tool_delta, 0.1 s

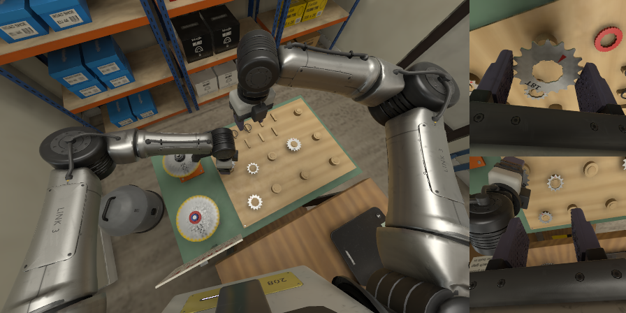R 40 374 258, 0 100 0, 90 0 43, 52. L -36 598 206, 0 100 0, 3 0 100, 74. Base. Camera 687, 0 93 36, 100 0 0

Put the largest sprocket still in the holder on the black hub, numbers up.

R500500500500500500500 L526501453500500509492
